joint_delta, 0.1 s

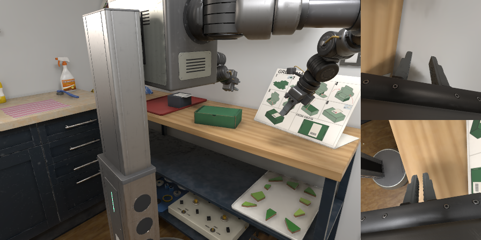R joints 89 56 -108 117 -46 7 -123, 449 -232 151, 1 52 -85, 100 4 3, 10. L joints 81 24 -108 97 -47 -75 69, 682 193 165, 89 18 -42, 41 12 91, 36. Torso joints 854. Base. Camera -388 -677 429, 57 75 -33, 79 -61 -3

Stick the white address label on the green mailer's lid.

R500500500502500499501500 L500501500502499499500500 B499500504
